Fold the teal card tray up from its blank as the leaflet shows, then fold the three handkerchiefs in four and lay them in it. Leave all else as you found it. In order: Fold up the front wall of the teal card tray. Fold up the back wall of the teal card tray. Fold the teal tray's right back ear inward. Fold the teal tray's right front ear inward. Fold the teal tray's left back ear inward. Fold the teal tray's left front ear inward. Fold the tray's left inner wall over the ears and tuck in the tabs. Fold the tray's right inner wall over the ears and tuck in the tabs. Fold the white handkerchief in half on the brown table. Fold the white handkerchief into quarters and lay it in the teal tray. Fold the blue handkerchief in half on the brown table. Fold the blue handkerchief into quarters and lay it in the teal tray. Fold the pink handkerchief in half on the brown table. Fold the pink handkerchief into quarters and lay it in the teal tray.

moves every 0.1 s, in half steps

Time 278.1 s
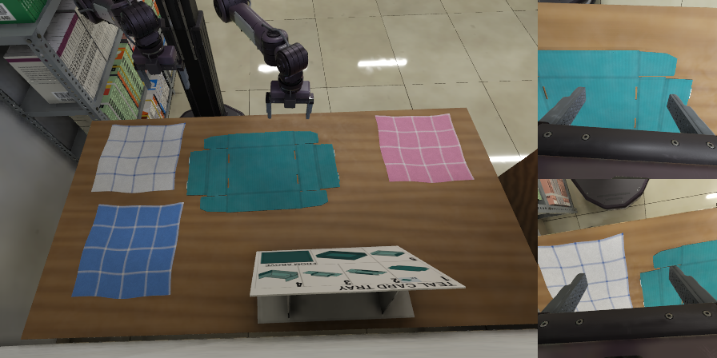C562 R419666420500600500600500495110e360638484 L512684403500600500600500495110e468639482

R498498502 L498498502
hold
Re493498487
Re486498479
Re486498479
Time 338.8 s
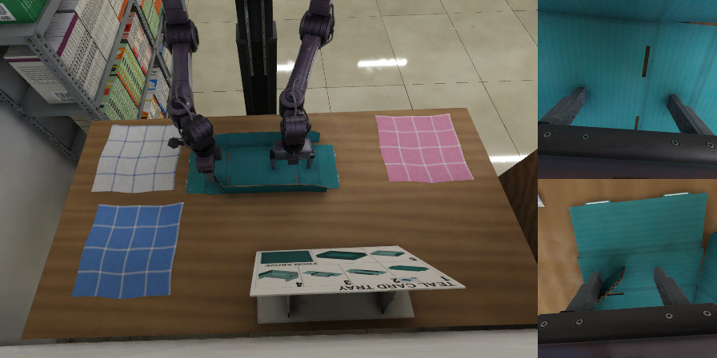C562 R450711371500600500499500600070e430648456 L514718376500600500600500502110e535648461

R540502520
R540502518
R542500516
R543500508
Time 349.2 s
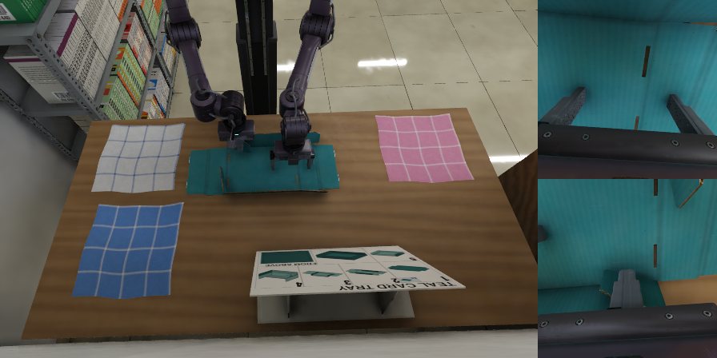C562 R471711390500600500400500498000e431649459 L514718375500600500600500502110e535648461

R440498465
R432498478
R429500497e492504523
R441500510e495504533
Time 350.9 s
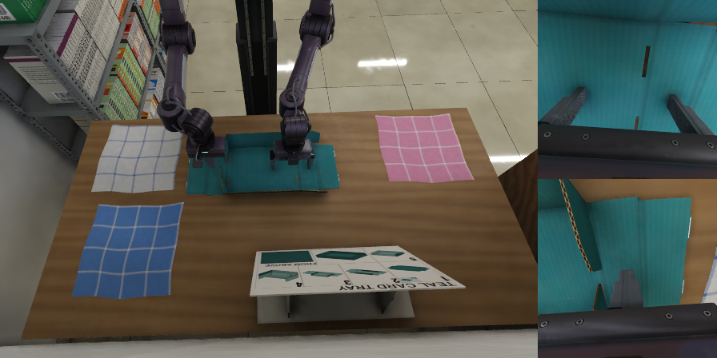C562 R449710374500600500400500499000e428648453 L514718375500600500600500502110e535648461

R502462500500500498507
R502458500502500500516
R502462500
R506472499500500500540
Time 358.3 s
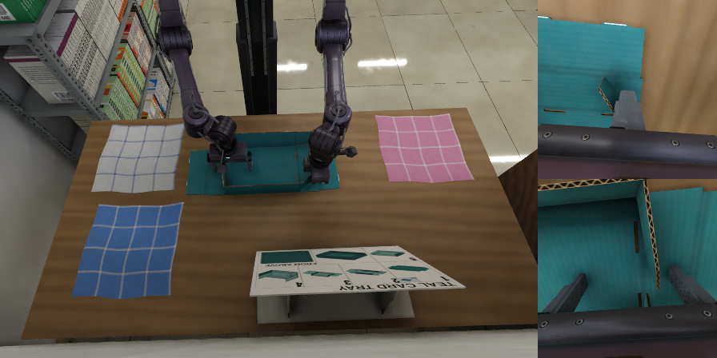C562 R464718374500600500400500498110e426646447 L531711359500600500502500400000e544644445

L455504536
L455504532
L454502528
R498514502 L452502519
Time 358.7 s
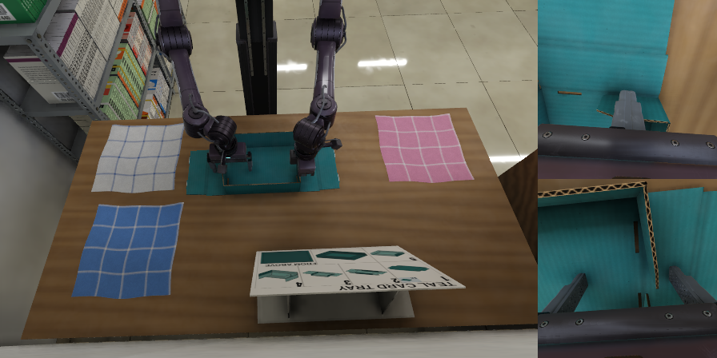C562 R464718374500600500400500498110e426646447 L521712366500600500502500400000e542646451

L449500509
R498512502 L453500492
L460500478
L467500469
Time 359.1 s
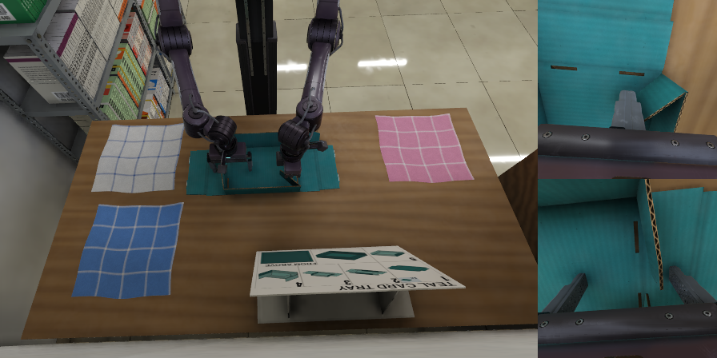C562 R464718374500600500400500498110e426646447 L512712363500600500502500400000e539645448

L477498468
L485498471
L490498479
hold
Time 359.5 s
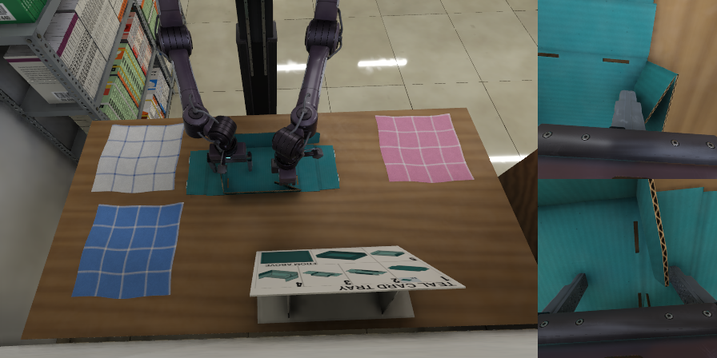C562 R464718374500600500400500498110e426646447 L509712358500600500502500400000e537642441

L500500498
hold
hold
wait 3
L500502498
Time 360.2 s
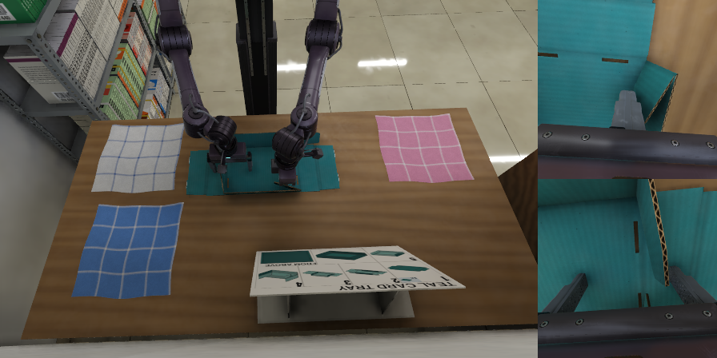C562 R464718374500600500400500498110e426646447 L509712357500600500502500400000e537642441

hold
hold
hold
L505496514
L513492527
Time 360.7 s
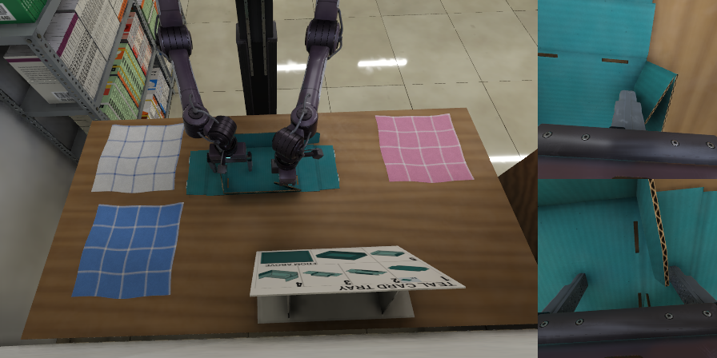C562 R464718374500600500400500498110e426646447 L509711358500600500502500400000e537642442

L524494538
L534498539
L545500526
L551500507
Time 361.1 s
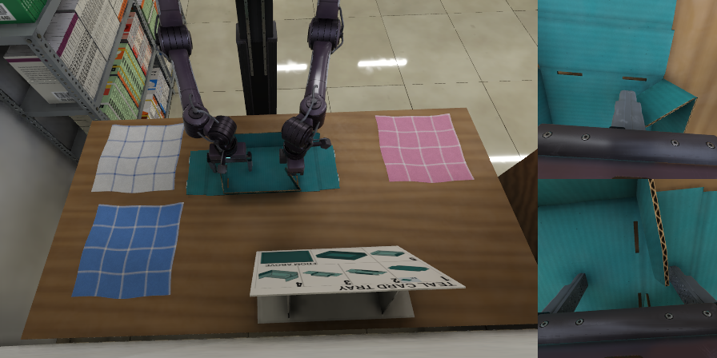C562 R464718374500600500400500498110e426646447 L516711365500600500502500400000e540646451

L553500487
L552500475
L544500478
L533498491500502498500
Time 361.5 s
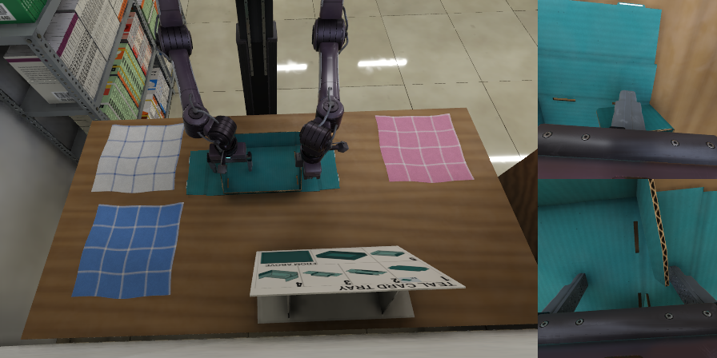C562 R464718374500600500400500498110e426646447 L528711361500600500502500400000e543645448

L523494514
L518492537
L513490557
L512486567
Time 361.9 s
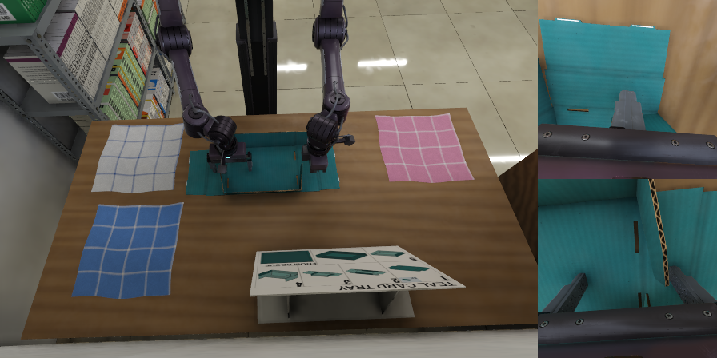C562 R464718374500600500400500498110e426646447 L532709369500600500501500400000e544647456

L510484567
L508484564
L508484560
R498514504 L509482555
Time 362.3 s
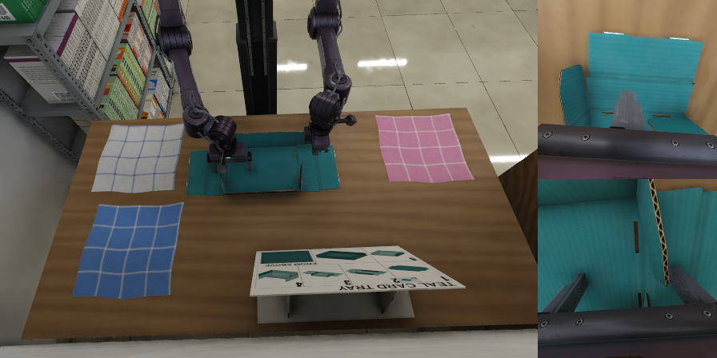C562 R464718374500600500400500498110e426646447 L535705383500600499501499400000e541650471

L507480554
L505480552e487498555
L505486554
L501492556
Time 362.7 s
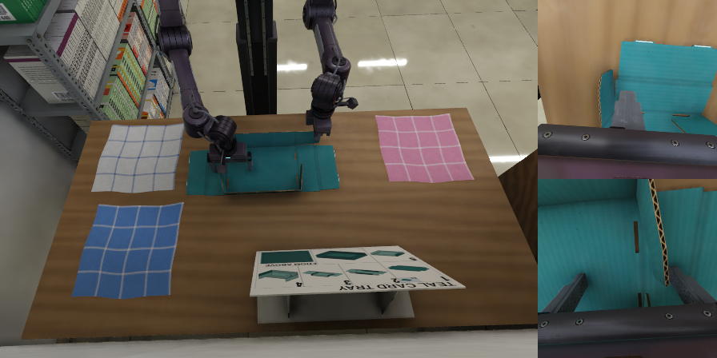C562 R464718374500600500400500498110e426646447 L536701395500600499501499400000e539649483

L500498560
L500502562
L499508552
L496514539
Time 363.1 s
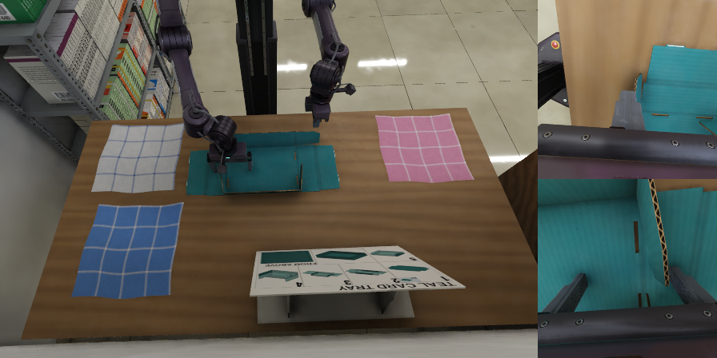C562 R464718374500600500400500498110e426646447 L536701408501600499501499400000e539647496

L496528524
L497540514
L499540506
L496532502
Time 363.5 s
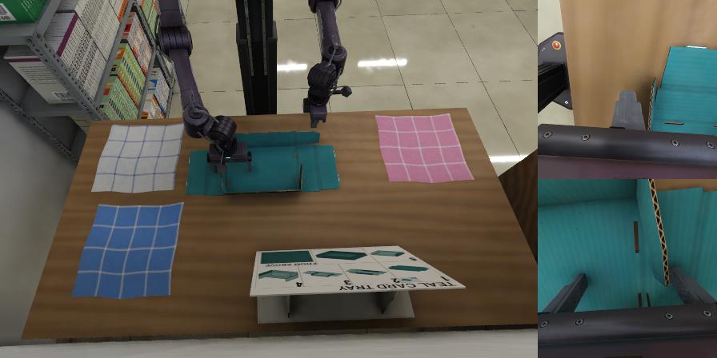C562 R464718374500600500400500498110e426646447 L536709412501600500501500400000e545646499

L498516500
R498512504
hold
hold
L498500502
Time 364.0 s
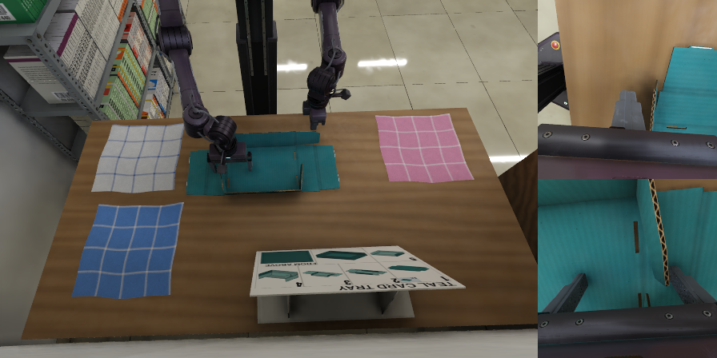C562 R464718374500600500400500498110e426646447 L536711412501600500501500400000e546646498

L498500500
L495500494500506500500
L493498489500512500500
L490496483500520502500
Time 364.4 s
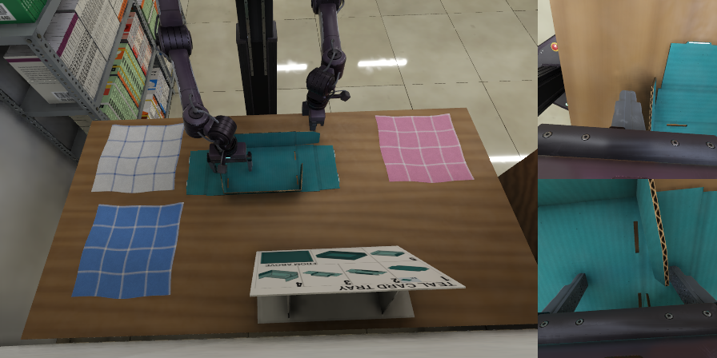C562 R464718374500600500400500498110e426646447 L535711410501600500497500400000e546646497

L492498479500526502500
L496500476500526500500
L500500478500526500500
L502498478500528500500
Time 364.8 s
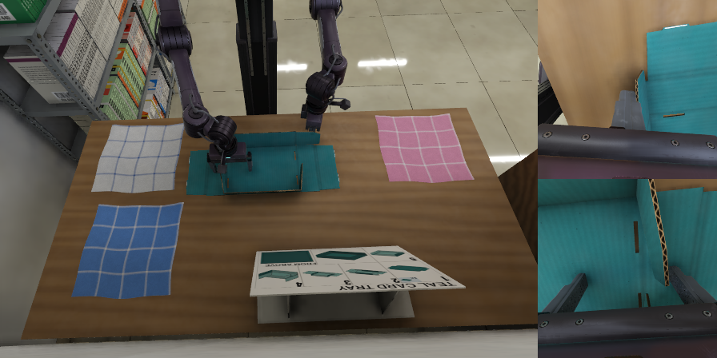C562 R464718374500600500400500498110e426646447 L534711405500600500477500403000e544648491

L504498480500526500500
L502500480500526500500
L498500478500528500500
L496500478500528500500
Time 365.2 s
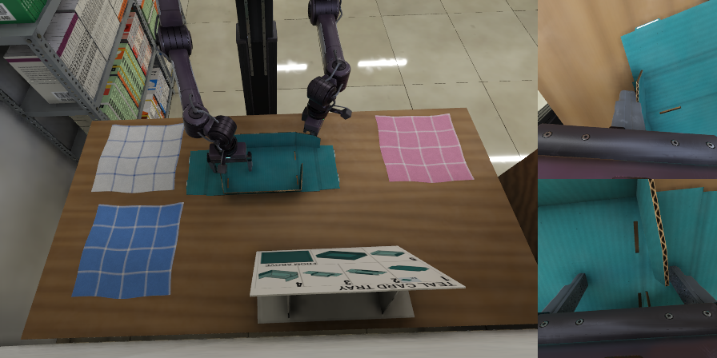C562 R464718374500600500400500498110e426646447 L534711401500600500457500410000e543649486

L496500478500526500500
L494500478500526500500
L492500479500526500500
L490500481500526500500
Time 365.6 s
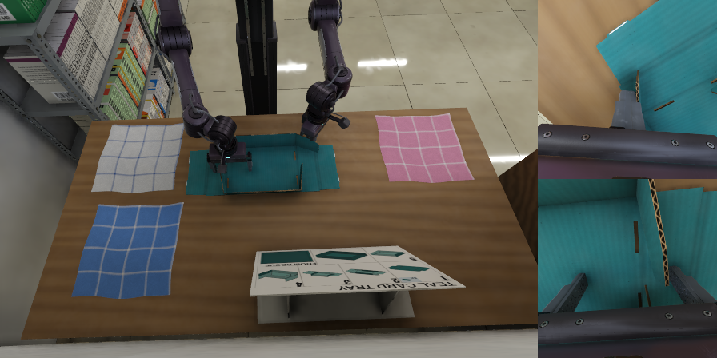C562 R464718374500600500400500498110e426646447 L534711396500600500441500419000e543650480

L488500481500528500500
L488502483500528500500
L486502483500526500500
L484502483500526500500
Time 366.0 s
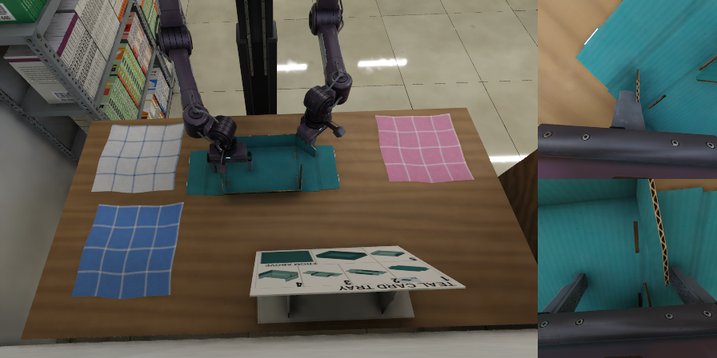C562 R464718374500600500400500498110e426646447 L531710391500600500424500435000e543650474

L482502484500528500500
L483500486500528500500
L481500488500526500500
R498514504 L479500488500526500500
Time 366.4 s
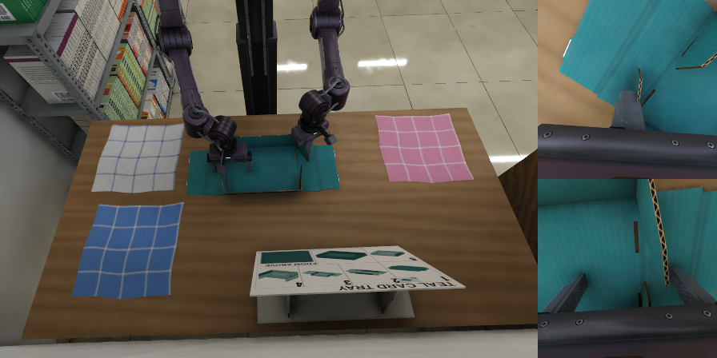C562 R464718374500600500400500498110e426646447 L527711388500600500412500452000e543650469

L479500488500526500500
L477500488500526500500
L473500490500528500500
L469500495498528500500
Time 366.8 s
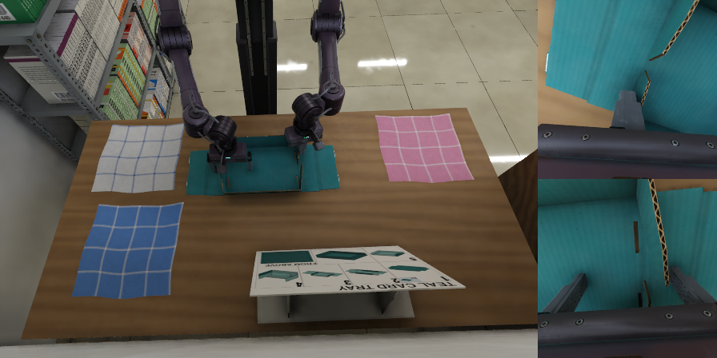C562 R464718374500600500400500498110e426646447 L522711386500600501404500472000e543649464

L464500501498526500500
L459500508500526500500
L453500512500524500500
L454500520500520500500
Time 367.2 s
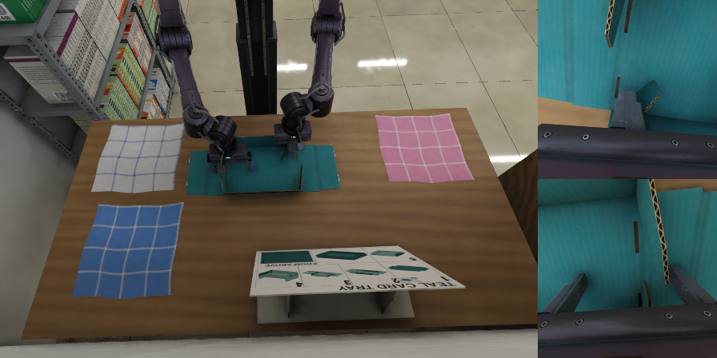C562 R464718374500600500400500498110e426646447 L513711387500600500400500491000e543649463

L461500530500512500500
L471500529500506502500
L480498522
L489500513
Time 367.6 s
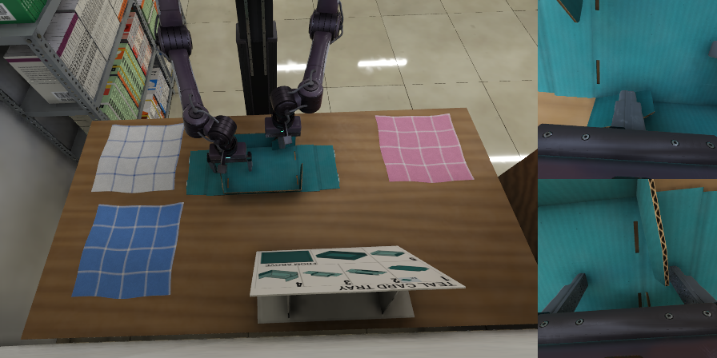C562 R464718374500600500400500498110e426646447 L507711393500600500400500498000e542649466

hold
hold
hold
hold
L511496487
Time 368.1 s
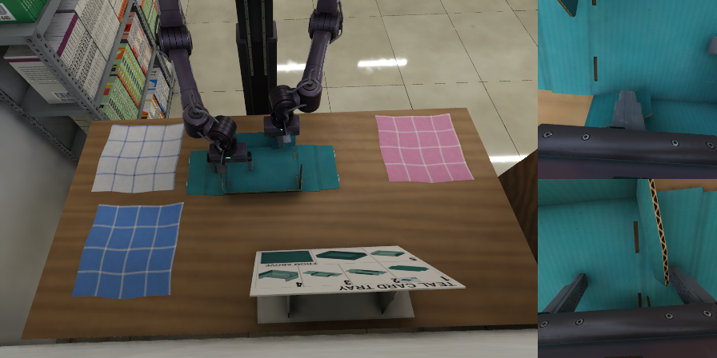C562 R464718374500600500400500498110e426646447 L506711393499600500400499498000e542649466

L522494474500500498500
L537494468
L551496469
L560498480
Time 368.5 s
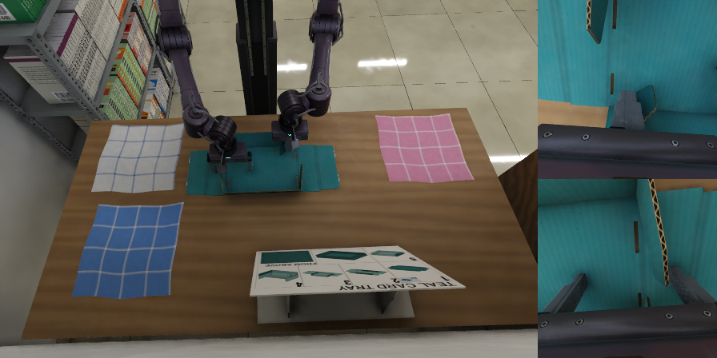C562 R464718374500600500400500498110e426646447 L512710388500600500400500498000e542649462

R498512504 L564500496
L564500514
L560500522500500500513e501504536
L555502507e504502522
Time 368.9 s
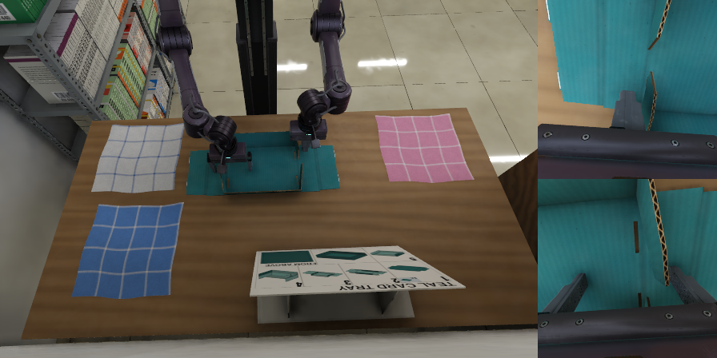C562 R464718374500600500400500498110e426646447 L528710388500600500400500498000e543649467

L553506485500500502527e513498491
L553510465500500504500
R498514504 L550514457500502504537
L547518461498504504500
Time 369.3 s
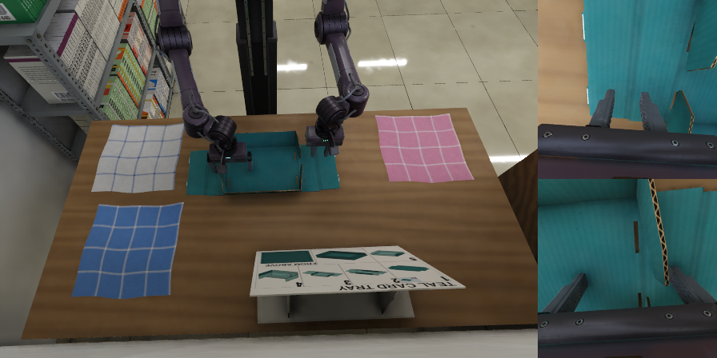C562 R464718374500600500400500498110e426646447 L540712382497600500400497498040e548648461

L539518470498504504520
L528516479500504504500
R498512504 L519512484
L509506491
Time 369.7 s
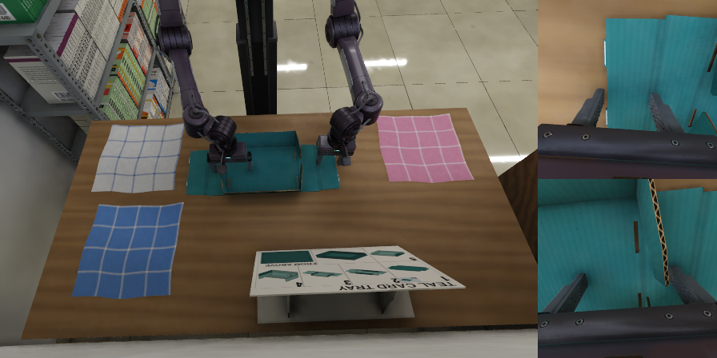C562 R464718374500600500400500498110e426646447 L547716377494600501400494501060e555646456

hold
hold
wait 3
L498498502
hold
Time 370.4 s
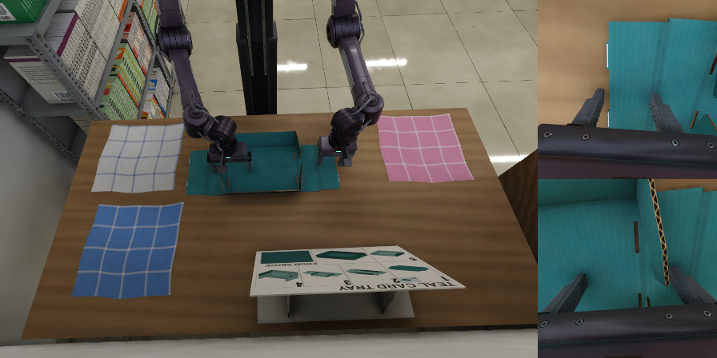C562 R464718374500600500400500498110e426646447 L547716376495600500400495501060e555646456

hold
L498500500
hold
L498502500500502500500
L498504500
L498506500
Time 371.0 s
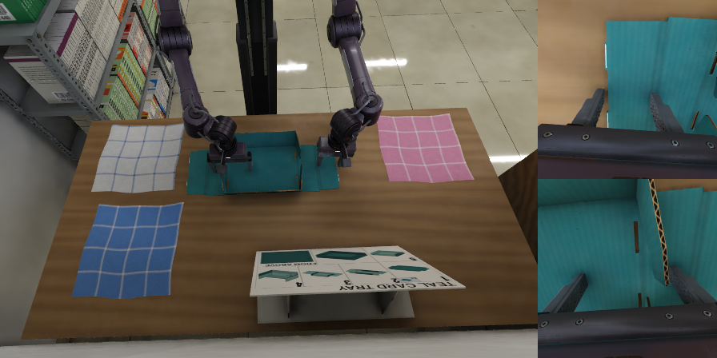C562 R464718374500600500400500498110e426646447 L547717376495600500400495502060e556646456

L496508500498500502500
L494508501
L494506501
L494504501
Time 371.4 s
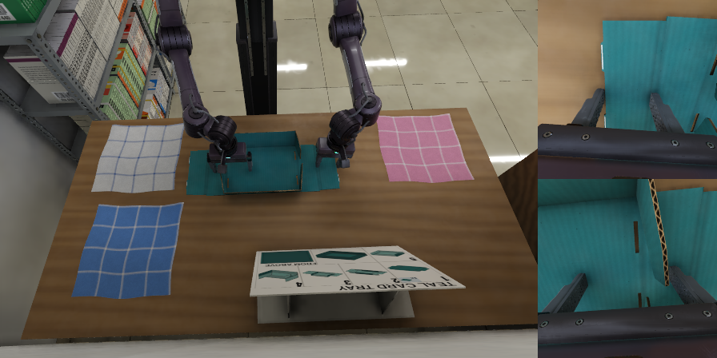C562 R464718374500600500400500498110e426646447 L546718376494600500400494502061e557646456

L494502501
L492502501
L492502501
L490502501
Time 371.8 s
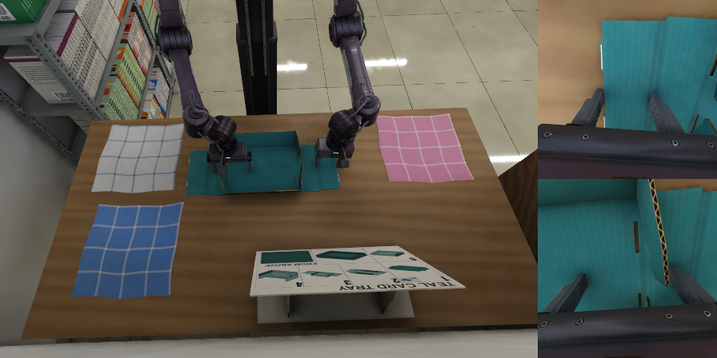C562 R464718374500600500400500498110e426646447 L545718376495600500400495502061e557646456

hold
L490500501
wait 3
L490498501
L490496501
